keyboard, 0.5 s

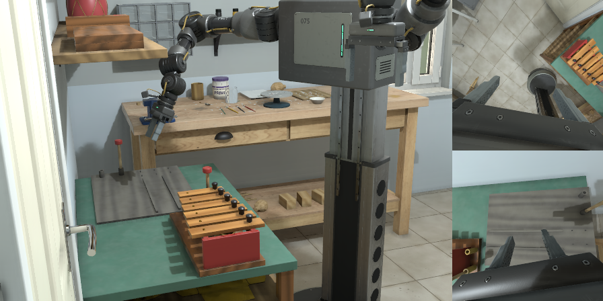R -294 515 1901, -42 88 -23, -46 1 89, 56. L 323 197 1163, 0 100 0, -72 0 70, 110. Base. Camera 740, -1 29 96, 100 3 0

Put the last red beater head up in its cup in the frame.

R> a77 f12 w86 i2 e19 l6
